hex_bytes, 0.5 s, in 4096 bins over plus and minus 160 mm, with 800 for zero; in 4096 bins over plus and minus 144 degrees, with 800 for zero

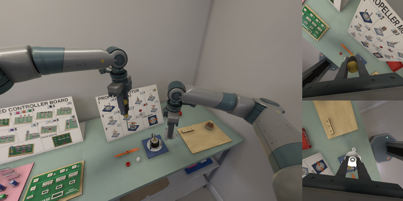R 103 509 427, -1 100 0, -15 0 -99, 31. L -131 380 459, 0 100 0, 27 0 96, 29. Base. Camera 667, 0 57 82, 100 0 0

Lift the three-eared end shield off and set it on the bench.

A4582CC8F800800800FFC7FB802800800800800DA9800800800
